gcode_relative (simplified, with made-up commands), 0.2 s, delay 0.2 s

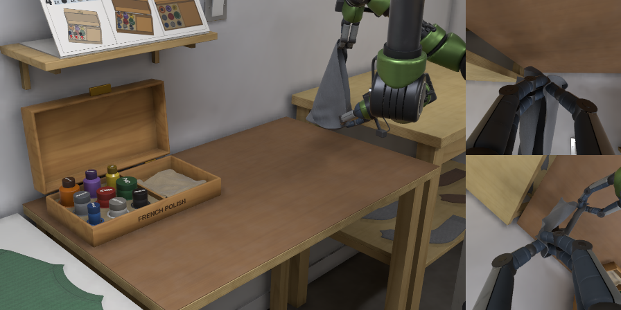R 488 -110 1167, 33 -19 -93, -69 63 -37, 0, tips 0 -4 141, 12 4 143, -12 8 145. L 428 -81 960, 80 -17 -58, 22 98 0, 0, tips 0 12 145, 12 -2 146, -12 -2 147. Base. Camera -577 1216 1527, 70 -60 -39, -65 -76 1

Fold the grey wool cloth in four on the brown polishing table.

T2 M100 (thumb) 0.0 -8.6 -7.1
T2 M100 (index) 0.0 6.8 -5.1
T2 M100 (middle) 0.0 6.7 -5.0
